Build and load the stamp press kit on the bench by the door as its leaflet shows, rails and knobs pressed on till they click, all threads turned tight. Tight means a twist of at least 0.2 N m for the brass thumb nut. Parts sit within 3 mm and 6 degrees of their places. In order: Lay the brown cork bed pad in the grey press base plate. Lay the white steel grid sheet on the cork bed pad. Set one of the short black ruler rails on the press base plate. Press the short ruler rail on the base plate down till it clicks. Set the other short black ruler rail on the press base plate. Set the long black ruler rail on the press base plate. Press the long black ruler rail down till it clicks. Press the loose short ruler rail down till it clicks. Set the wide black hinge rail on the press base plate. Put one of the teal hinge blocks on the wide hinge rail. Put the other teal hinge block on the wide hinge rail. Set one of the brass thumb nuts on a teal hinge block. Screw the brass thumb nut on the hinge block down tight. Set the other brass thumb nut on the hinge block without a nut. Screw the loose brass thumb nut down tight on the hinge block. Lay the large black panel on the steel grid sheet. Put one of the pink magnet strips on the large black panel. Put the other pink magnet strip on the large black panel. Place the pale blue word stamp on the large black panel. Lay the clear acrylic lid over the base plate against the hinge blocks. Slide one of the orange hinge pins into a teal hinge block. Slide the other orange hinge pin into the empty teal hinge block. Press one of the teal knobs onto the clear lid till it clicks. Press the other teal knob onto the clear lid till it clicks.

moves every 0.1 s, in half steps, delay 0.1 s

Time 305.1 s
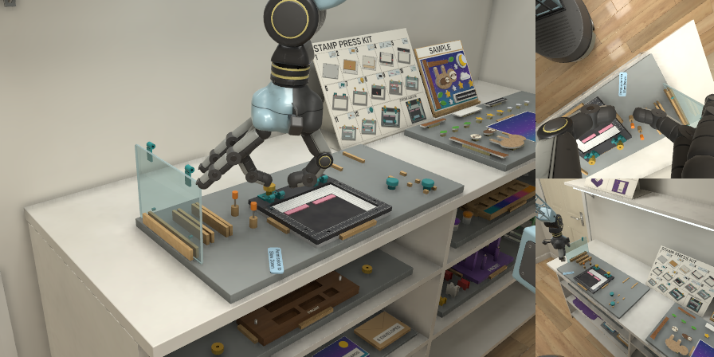C524 R510599467494600500400494493024t500475658i530625656m500523660r470625657e598454446

hold
hold
R500500500
hold
hold
R500508500
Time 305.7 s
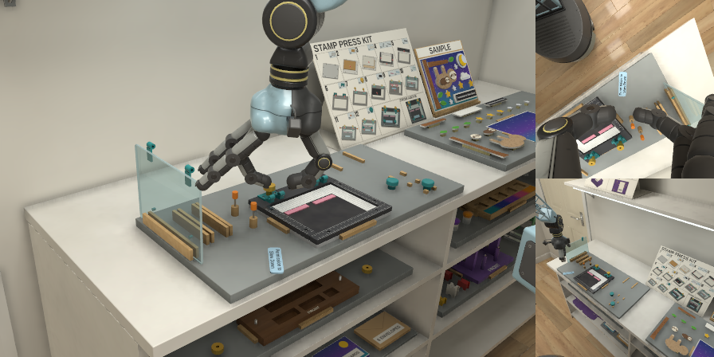C524 R509600467495600500400495493024t500475658i530625656m500523660r470625657e597455446

R500518500
R500532500
R500540500
R502544500
R500542500500500502500e476516503
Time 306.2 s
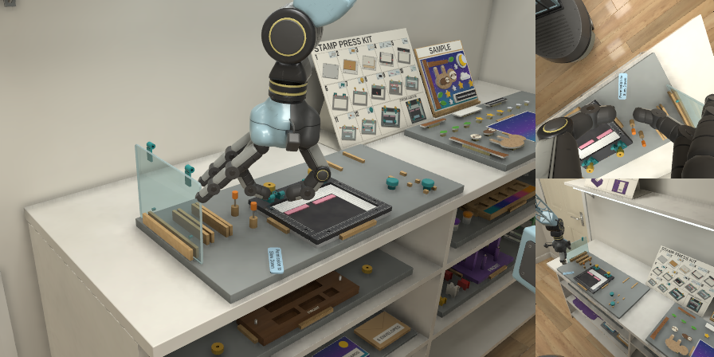C524 R509606467495600500400495493024t500475658i530625656m500523660r470625657e594457448

R502542500
R500542500
R500544500
R500544500
R500542498
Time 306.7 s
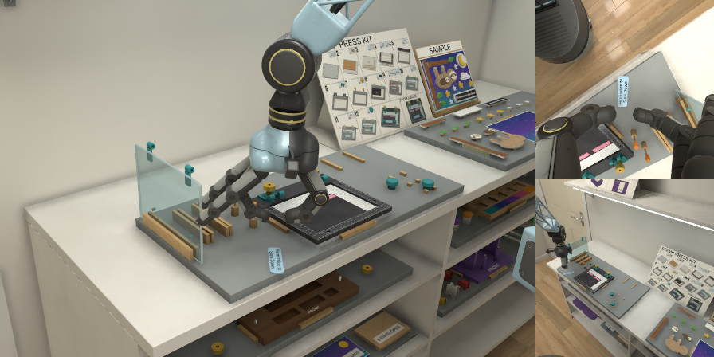C524 R509618467494600500400494493024t500475658i530625656m500523660r470625657e588461449

R502542500
R500544500
R500544500
R500542500
R500540500
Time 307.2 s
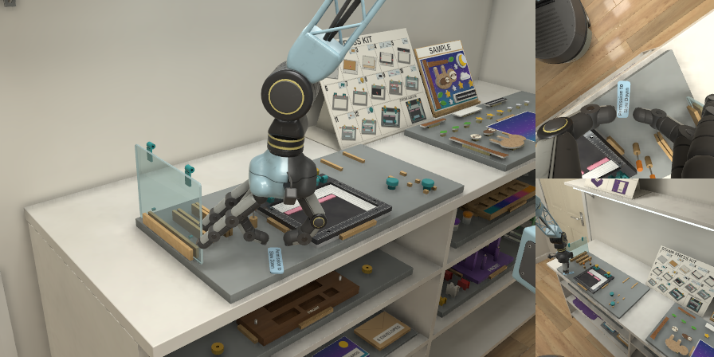C524 R509629467494600500400494493024t500475658i530625656m500523660r470625657e582467452

R500534500
R500526498
hold
R502504500
hold
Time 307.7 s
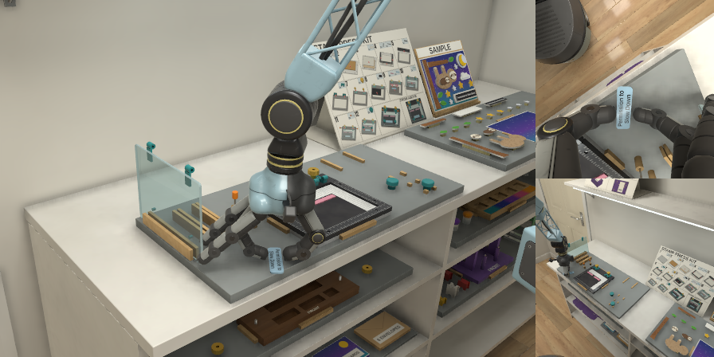C524 R509635467494600500400494493024t500475658i530625656m500523660r470625657e577471453

hold
R500502500
R500504500
R500508500
R500510500
R500508500
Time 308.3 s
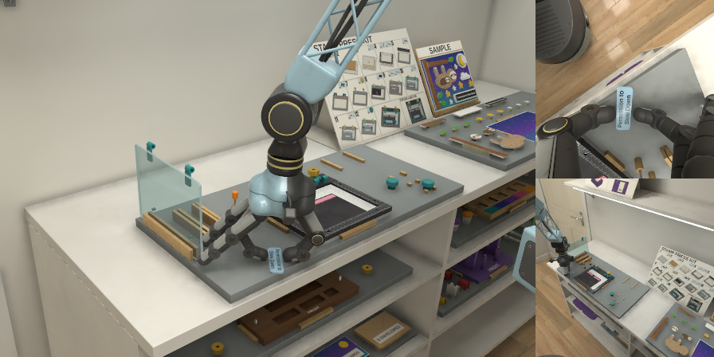C524 R509636467494600500400494493024t500475658i530625656m500523660r470625657e577472453

R500498500
Rt500500501
R500500500t500500501
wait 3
Rt500501500m500499500
Rt500505500m500495500
hold
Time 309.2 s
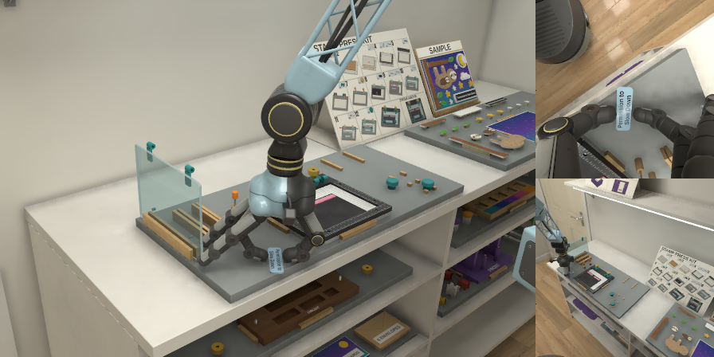C524 R509636467494600500400494493024t500476658i530625656m500522660r470625657e576472453

Rm500495500
Rt500503500m500495500
Rt500499500i500499501m500499499
Ri500496504m500497498r500495504
Ri500494505r500494505
Rt500502500i500494505m500496499r500493505
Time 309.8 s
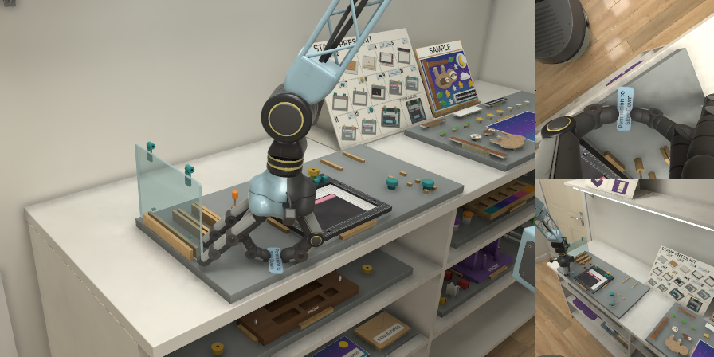C524 R509636467494600500400494493016t500479658i530625657m500518660r470624657e576472453

Ri500496503m500497499r500494505
Ri500499500r500495504
Rt500502499r500496503
Rr500495504
Ri500504497r500496503
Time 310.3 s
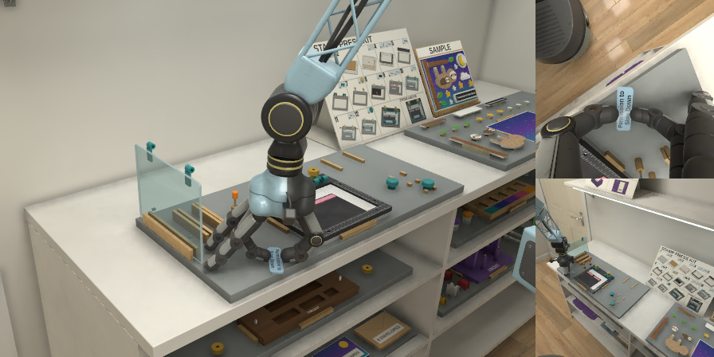C524 R509636467494600500400494493016t500479658i530613667m500518660r470616664e576472453

R500500500
R500496500
R502486504500494500500
R505474507500486500500
R514464518500472500500
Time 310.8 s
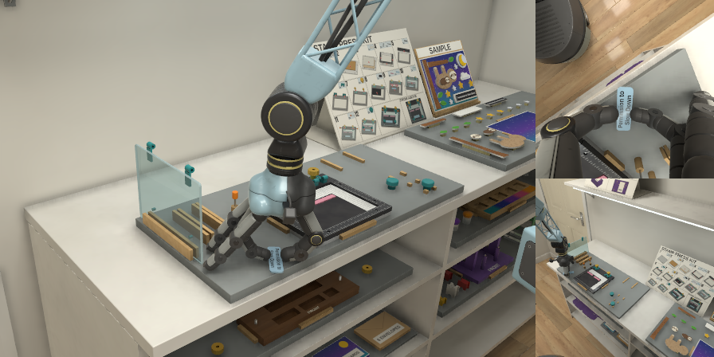C524 R509636467494600500401494492016t500479658i530614666m500518660r470611667e577471453

R524462527498452500500
R531470540498434500500
R536480548500420500500
R541490549500412500500
R543494551500408500500
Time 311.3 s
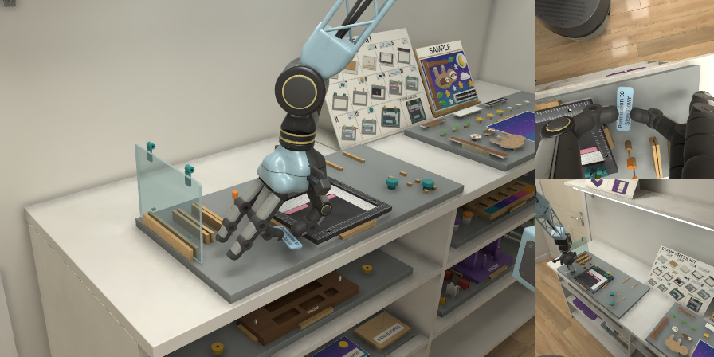C524 R515628474494600498414494449016t500479658i530614666m500518660r470611667e589468464

R543496555498406500500
R543498555500406500500
R541500555500406500500
R543500553500406500500
R541500555500406500500
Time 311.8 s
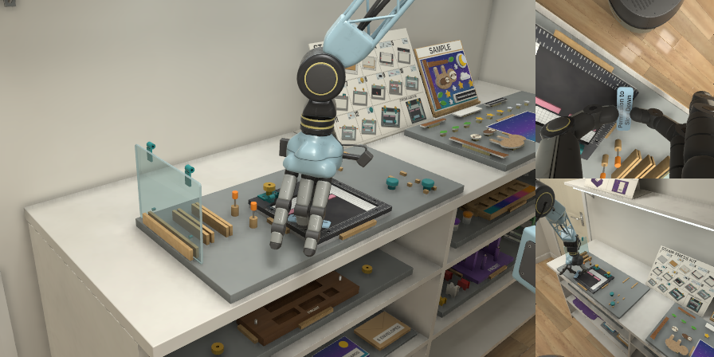C524 R525627486497600495470495405016t500479658i530614666m500518660r470611667e603471483

R543502553500406500500
R539504551500410500500
R534508542500424500500
R526510533500444500500
R516510518500466500500
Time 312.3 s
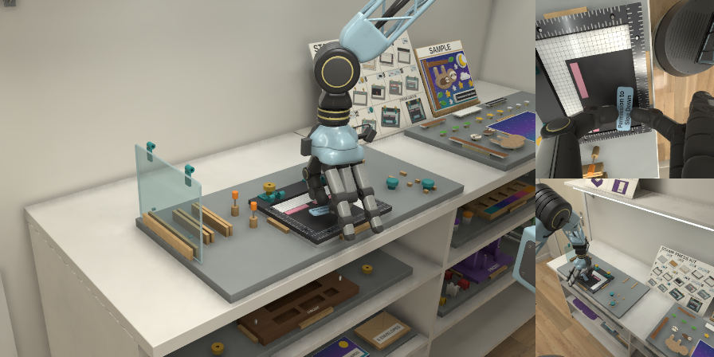C524 R536628501502600495553495415016t500479658i530614666m500518660r470611667e617478498

R507508507500484500500
R502506502
R500502500502500500500
hold
hold
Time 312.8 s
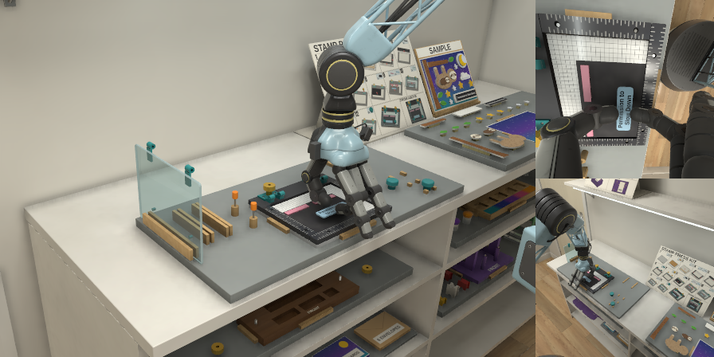C524 R538629503503600496566495425016t500479658i530614666m500518660r470611667e619480500

hold
R500504500
R500508500
R500512500
R500512500
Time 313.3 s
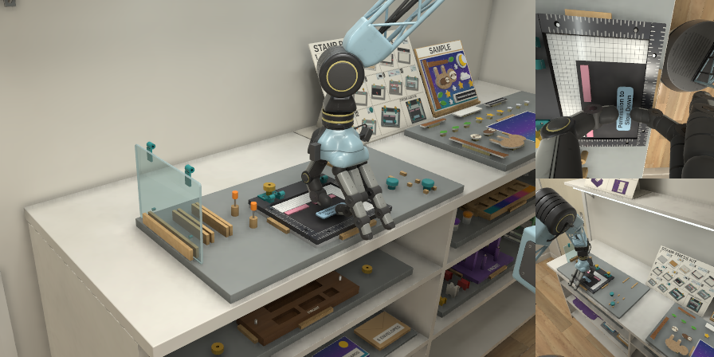C524 R538630503503600497566496425016t500479658i530614666m500518660r470611667e618480500

hold
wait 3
R502500500
hold
R502504500
R500506500
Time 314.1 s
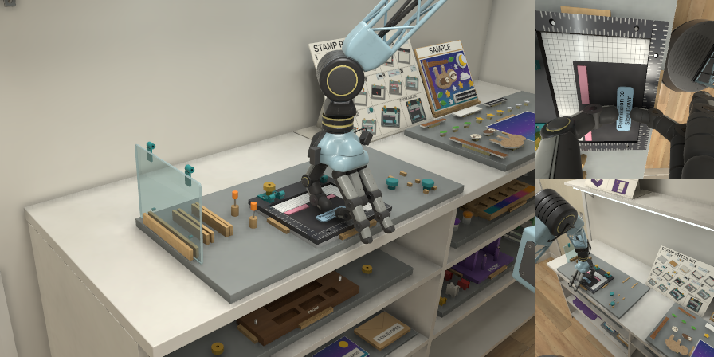C524 R538632503503600497566496425016t500479658i530614666m500518660r470611667e617481501

R500510500
R500508500
hold
R500500500
hold
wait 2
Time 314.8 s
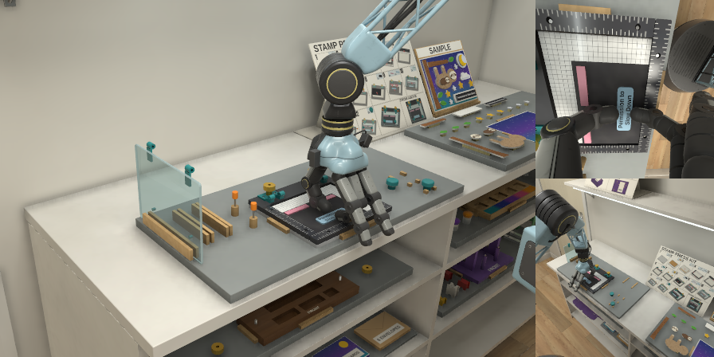C524 R538633503503600497566496425016t500479657i530614666m500518660r470611667e617482501

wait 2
Rt500501500i500502499m500498499
Rt500501500i500501500m500499500
Rt500499500m500501500
hold
Rt500498500i500499501m500502500
Rt500498500m500502500
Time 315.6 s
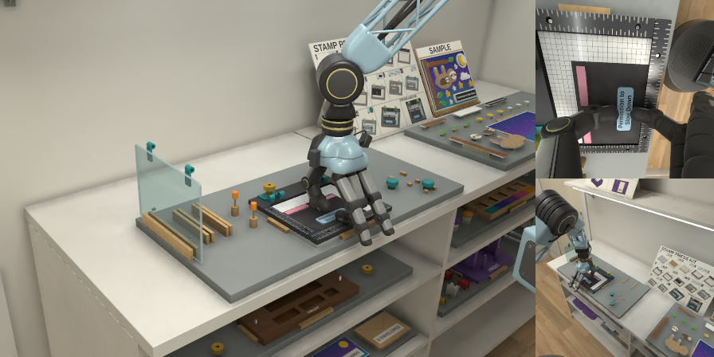C524 R538633503503600497566496425018t500478657i530614666m500520660r470611667e617482501

Rt500497500m500502500
Rt500497500
R502496500m500501500
R502488500t500497501
R500482498t500499501i500503498m500501500r500503498
R500486498t500500501i500507495r500508494
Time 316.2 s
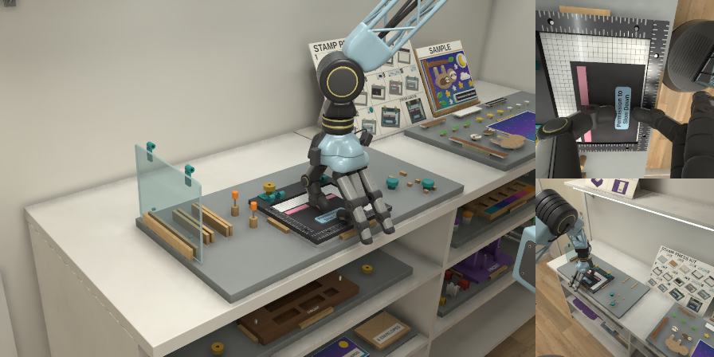C524 R538632503503600497565496425022t500475657i530614666m500521660r470611667e617481501

Rt500501500i500507494r500510492
Ri500506495r500509493
Ri500506495r500507495
Ri500504496
R500494500t500496500m500504499
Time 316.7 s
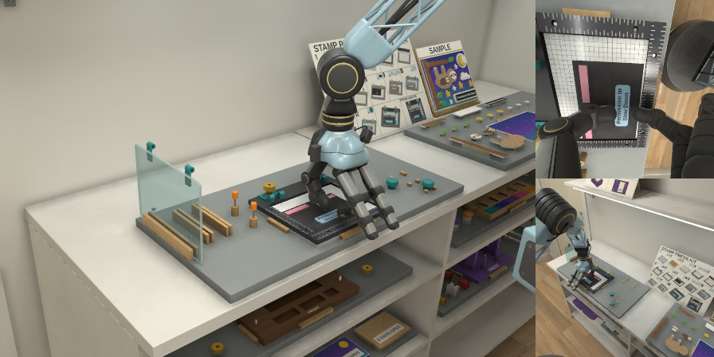C524 R538631503503600497565496425023t500475658i530623659m500522660r470624658e618480500

R498488500t500493500i500501499m500508499
R492476499t500489501m500511500r500502498
R483468496498498498500t500488503i500503497m500512503
R471464494t500488508i500504496m500512508
R461468493t500488513i500504496m500509512
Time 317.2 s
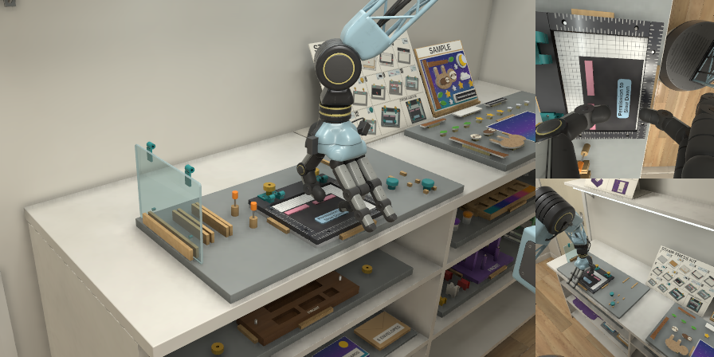C524 R536625502503600496566495425045t500465659i530621660m500534661r470623659e619479499

R457480492498500498500t500489515i500503497m500506513
R461492493m500507511r500503497
R475502495500500498500i500503497
R488506498i500503497
R496508499i500503497
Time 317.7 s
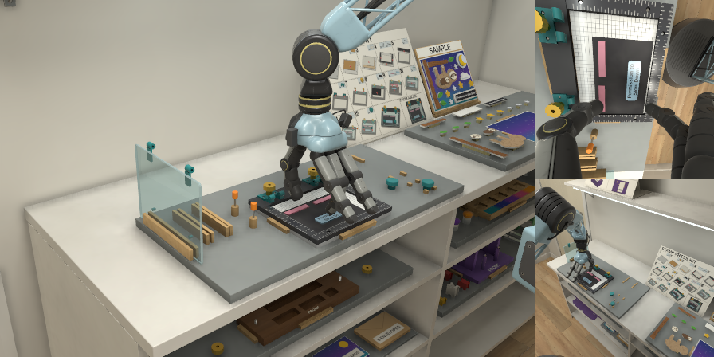C524 R527622501505600495566493425071t500451676i530619662m500546678r470623659e614480499

R500510502
R500510502t500500499i500503497
R500510500i500503497
R500510498
R500508500
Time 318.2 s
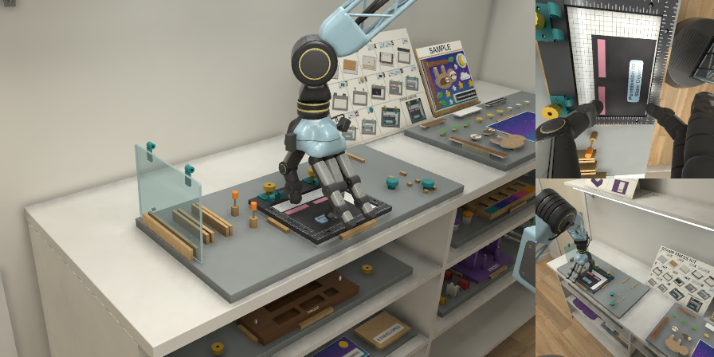C524 R527625501505600495566493425072t500451676i530616664m500547678r470622659e612482499

R500504500
R500502500i500506495
hold
hold
Ri500505496
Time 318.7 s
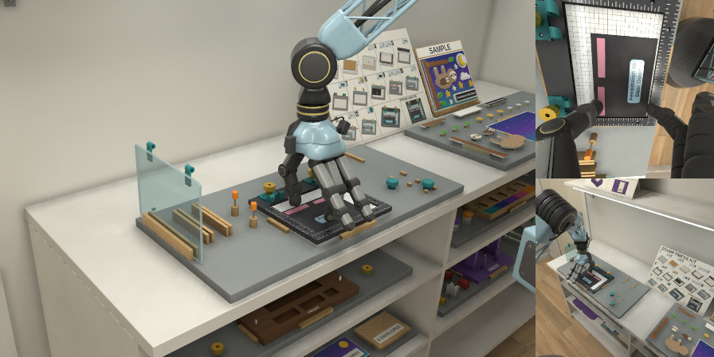C524 R527626501505600495566493425072t500451675i530618663m500547678r470622659e612482500

Ri500505496
Ri500505496
Ri500504496
Ri500503497
R502500504
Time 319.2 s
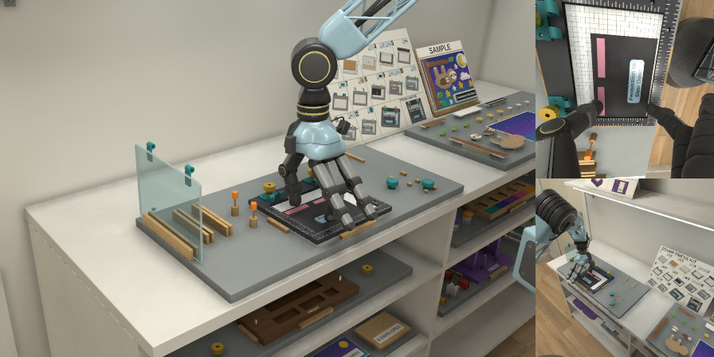C524 R527626501505600495566493425072t500451675i530623659m500547678r470622659e612482500

R509500511
R519500520
R528498531
R531500534
R524504527
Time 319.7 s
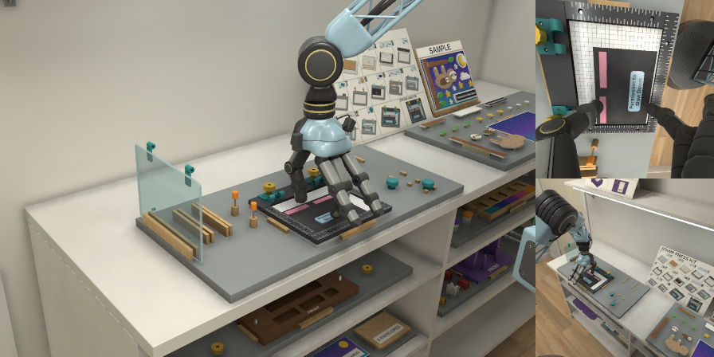C524 R530626504505600495566493425072t500451675i530624657m500547678r470622659e615482501

R512506515
R504504503
hold
hold
R500500500
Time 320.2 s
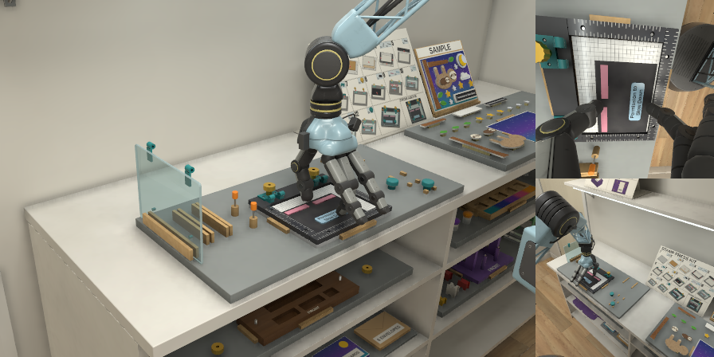C524 R534627508505600495566493425072t500451675i530624657m500547678r470622659e617482502

hold
R500502500
R500504500
R500504500
R500504500
R500504500
R500506500
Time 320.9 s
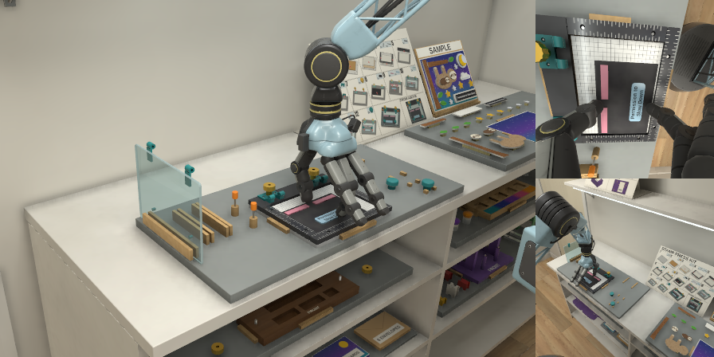C524 R533627508505600495566493425072t500451675i530624657m500547678r470622659e617483502

hold
R502500500t500499501
hold
hold
R500500500
hold
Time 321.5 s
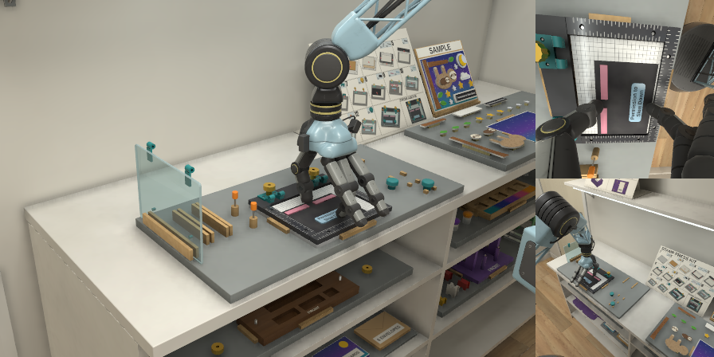C524 R534628508504600495566494425072t500451676i530624657m500547678r470622659e617483502

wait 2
R500502502498500498500
R500502500
R502502498
R503502496
R505502495
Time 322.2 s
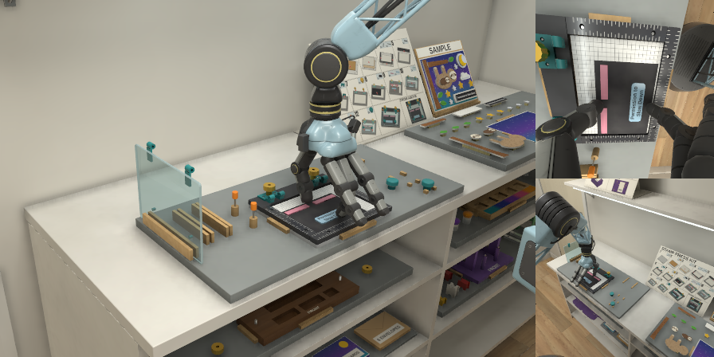C524 R534627508505600495566493425072t500451676i530624657m500547678r470622659e617483503

R505502495
hold
Rt500501500
Rt500502500
hold
Rt500502499
hold
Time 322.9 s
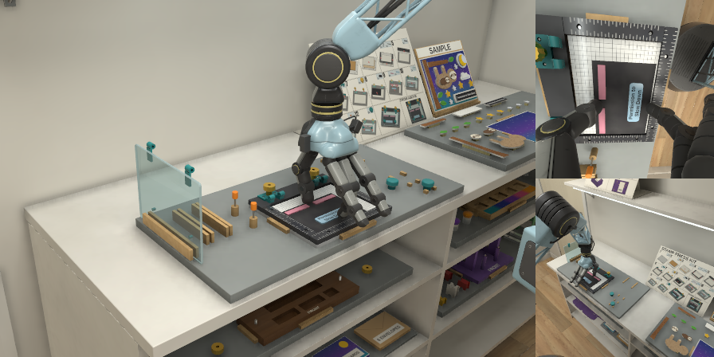C524 R534627507505600495566493425073t500450676i530624657m500547678r470622659e617483502

Rt500502499
Rt500502500
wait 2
R500498500
R500496502
R498486502500502500500
R498478502t500500501
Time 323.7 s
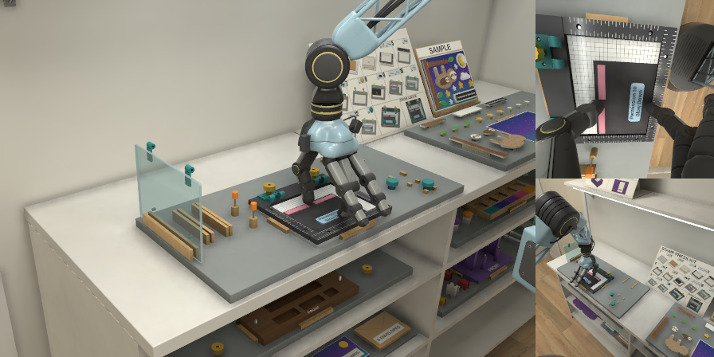C524 R534627507505600495566493425071t500452676i530624657m500547678r470622659e617483502

R498476500t500499500
R500480500
R500488500
R500494500
hold
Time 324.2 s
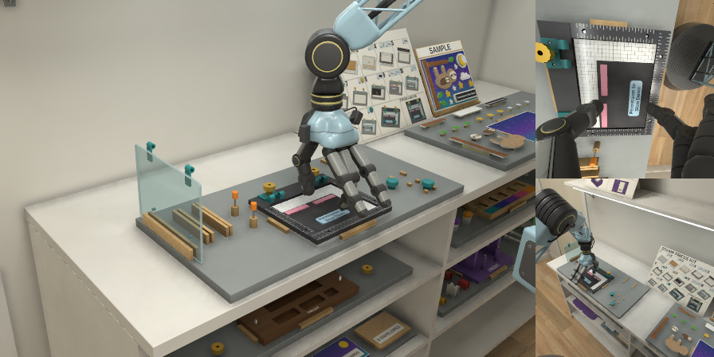C524 R534623508505600495565493425072t500452676i530624657m500547678r470622659e619480501

hold
Rt500498501i500499501m500502500r500502498
Rt500487504i500491508m500513503r500494505
Rt500471504i500479515m500528503r500483512
Rt500462500i500473517m500533501r500474516
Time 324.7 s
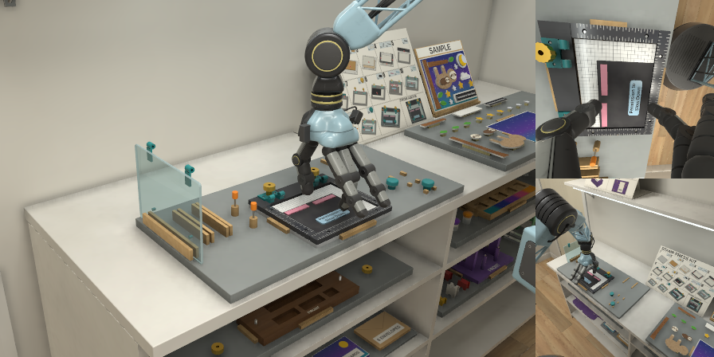C524 R534623508505600495565493425085t500445678i530621660m500553680r470619662e619480501

Rt500470498i500478513m500531497r500480511
Ri500484508m500520496
Rt500489497i500491504r500500499
Rt500493498m500504499r500504497
Rt500496499r500505496
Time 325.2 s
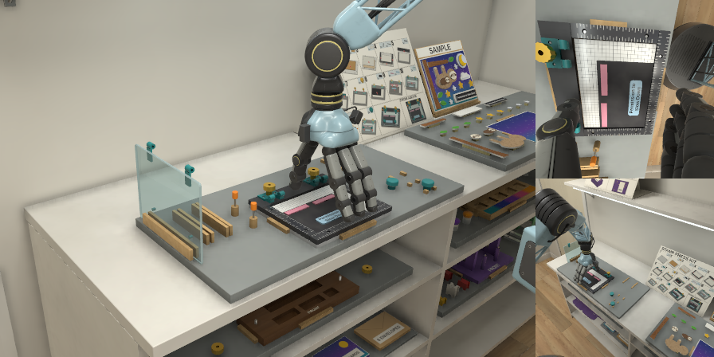C524 R534623508505600495565493425152t500411677i530593677m500589678r470590680e619480501

R500496500t500502499i500496500m500496500r500498497
R500488500t500507500i500493500m500492500r500495497
R496474499500502500500t500510499i500490500m500489500r500491497
R489460495500506500500t500510500i500490500m500489500r500494498
R479448493500512500500t500509500i500489500m500489500r500493499
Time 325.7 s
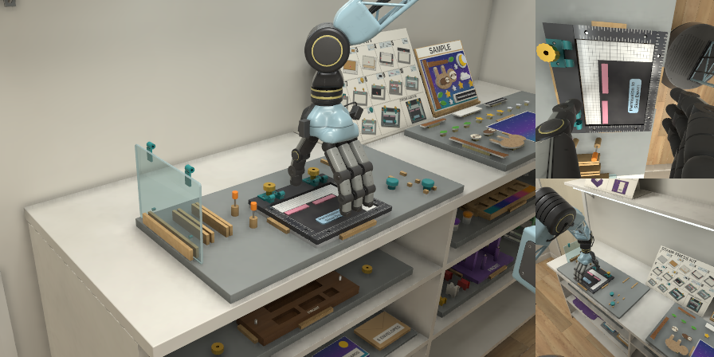C524 R533619507505600495565493424142t500416676i530582678m500581678r470581679e620479500

R470438490500518500500t500508500i500489500m500489500r500491500
R464434489500522498500t500507500i500489500m500489500r500490500
R460434487498524498500t500506500i500489500m500489500r500489500
R458434487498526500500t500507500i500489500m500489500r500489500
R458434485500526500500t500507499i500488500m500489500r500489500
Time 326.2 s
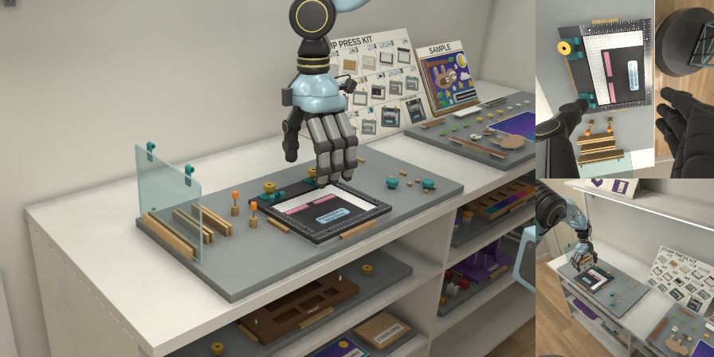C524 R526605505505600494552492415117t500426677i530567678m500566678r470569678e618473494

R458436485500526500500t500508499i500488500m500488500r500489500
R454440484500526500500t500508499i500488500m500488500r500489500
R450450484498530500500t500509500i500489500m500488500r500489500
R443458481498536500500t500510500i500489500m500488500r500488500
R437468478498540498500t500511500i500488500m500488500r500488500
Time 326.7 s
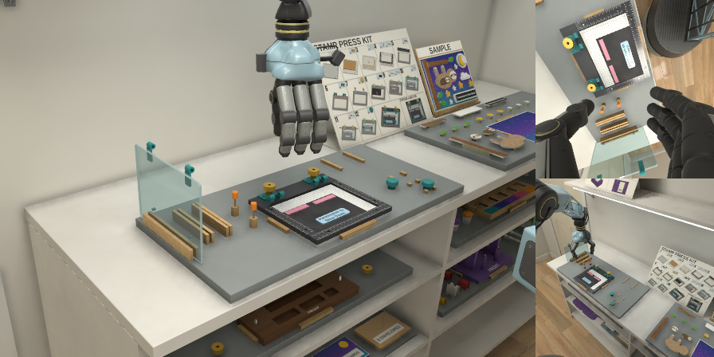C524 R514589501502600492528491404087t500437676i530549678m500547678r470551678e614469487

R430476477500542500500t500511500i500488500m500488500r500488500
R428482475500542500500t500510500i500488500m500488500r500488500
R428488475500544500500t500510500i500488500m500488500r500488500
R428494475498544500500t500511500i500488500m500488500r500488500
R426500473498544502500t500512500i500488500m500488500r500488500
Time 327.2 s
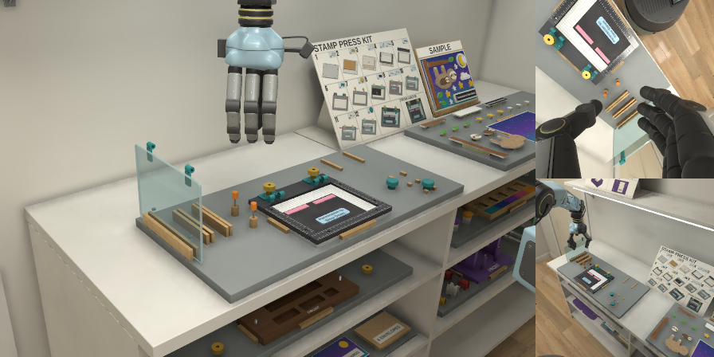C524 R496584495500600490491490401055t500451676i530531678m500530678r470534678e603471482

R426504473500544502500t500512500i500488500m500489500r500488500
R426504475500546502500t500512500i500494500m500494500r500488500
R426502475500546502500t500512500i500494500m500496500r500494500
R426500475500546502500t500513500r500495500
R426496473500544502500t500513500
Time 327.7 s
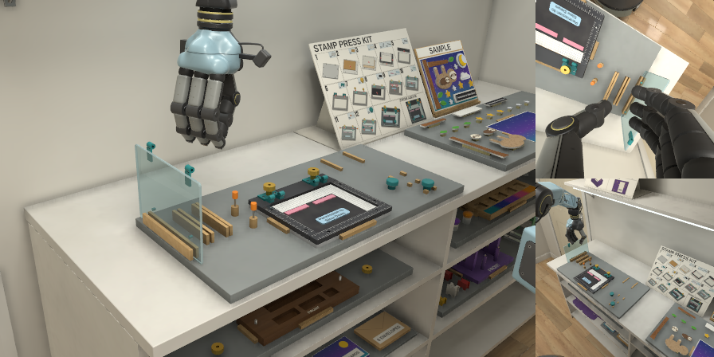C524 R477584488495599490453489412027t500468676i530519678m500518678r470519679e589476477

R428496473498542502500t500502500m500499500
R439496478500538502500t500502499i500498499m500498499r500498499
R452494484500530502500t500502500i500500499m500499500r500500499
R466496488500520502500t500506500
R481500494500512502500t500505500i500501500r500501500
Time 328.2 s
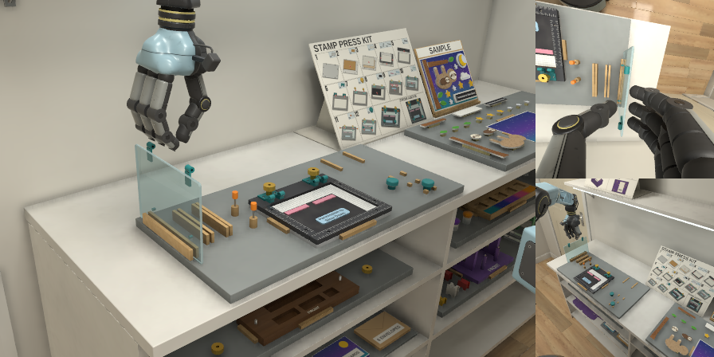C524 R462583482491599492428488432018t500475676i530516678m500517678r470516678e577481470

R494502499t500501500
R500500498t500502499i500499500m500499499r500498500
Rt500502500i500500501m500501500r500500501
R500502500t500503499i500500501m500499499r500499500
Ri500499500
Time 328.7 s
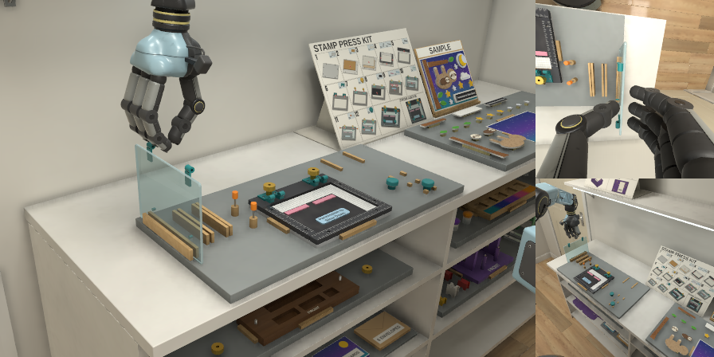C524 R460584482490599492426488434014t500479676i530517678m500516678r470516678e576482469

R502502500t500501500i500500499m500501500r500501500
Ri500500499r500501500
R500502500i500501500m500501501
R500502500
hold
R502502500
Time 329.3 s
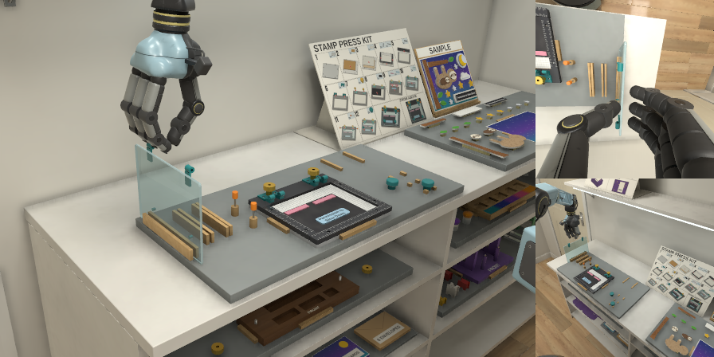C524 R460584482490599492426488434013t500481675i530517678m500517678r470517678e576482469

hold
R500502500
hold
R500502500
hold
R502502500
R502504500
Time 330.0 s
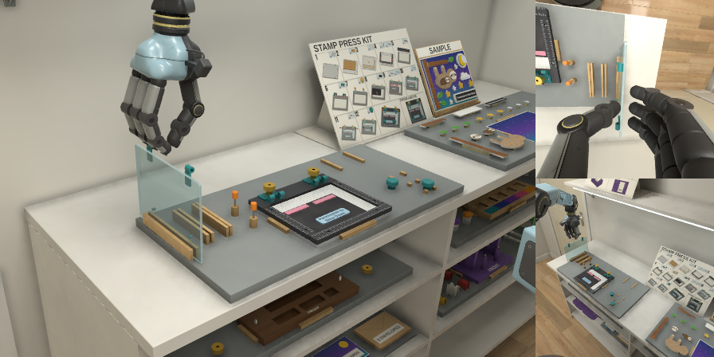C524 R460585482490599492426488434013t500481675i530517678m500517678r470517678e575482469

R500508500
R500510500
R500512500
R502510500
R502506500
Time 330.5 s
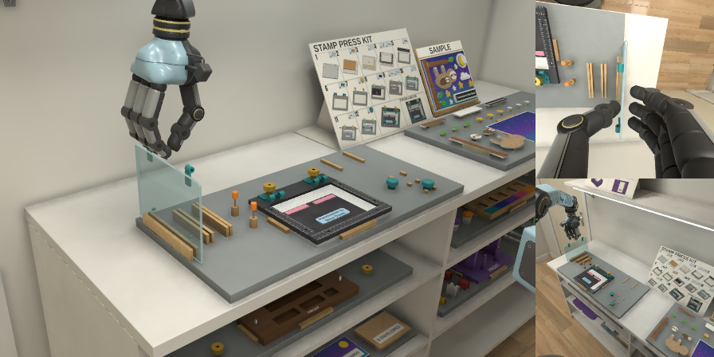C524 R460587482490599492426488434013t500481675i530517678m500517678r470517678e575483469

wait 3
R500500500
hold
hold
R500510500
R502522500498500502500
R502536500
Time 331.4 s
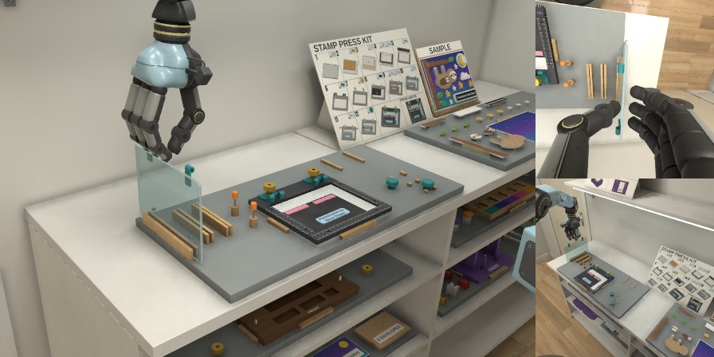C524 R460588482490599492426488434013t500481675i530517678m500517678r470517678e575483469

R502540500
R500536500
R500528500
hold
R502504500
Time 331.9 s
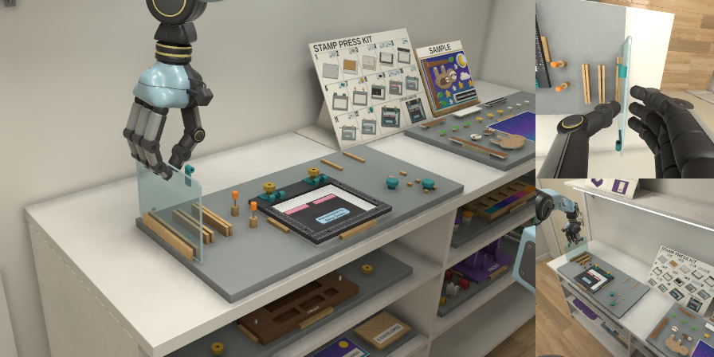C524 R460597482490599492426487434013t500481675i530517678m500517678r470517678e573486471

hold
hold
hold
Rt500503500i500497500m500496500r500497500
Rt500504500i500496500m500494500r500495500
Ri500495500
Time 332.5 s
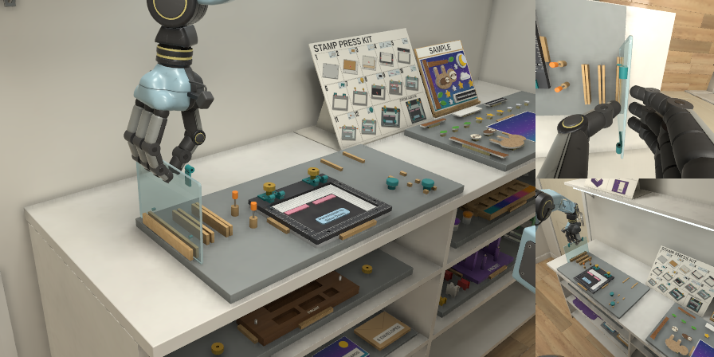C524 R460598482489599492426487434012t500481675i530517678m500517678r470517678e573486471

Rt500504500i500495500m500494499r500495500
Rt500504500i500495500m500494499r500495500
Rt500504500i500495500m500498500r500495500
Rt500500501i500499500r500498500
Rt500508496i500497498m500496498r500497498
Rt500516492i500492496m500491496r500492496
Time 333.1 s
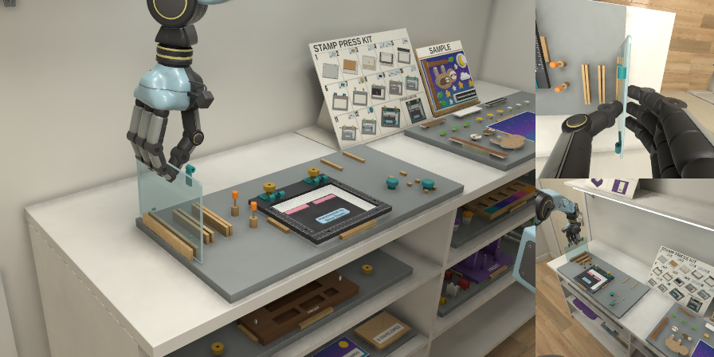C524 R460597482489599492426487434002t500485676i530511679m500511679r470510679e573486471

Rt500523488i500489495m500488494r500489495
Rt500521489
Ri500489495m500488494r500489495
Rm500488495
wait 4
R500496502
hold
hold
